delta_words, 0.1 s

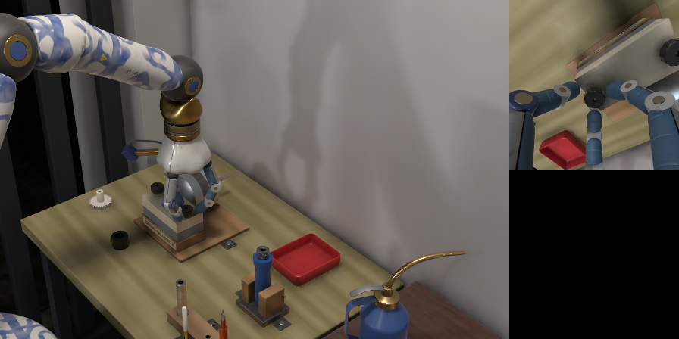R -123 859 1200, -1 100 0, 43 0 90, 34, tips 0 -26 146, 21 12 146, -21 12 146. Base. Camera 950, 0 55 84, 100 0 0

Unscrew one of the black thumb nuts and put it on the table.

R down 2 away 1 close 9t500504501i496498501m504497501
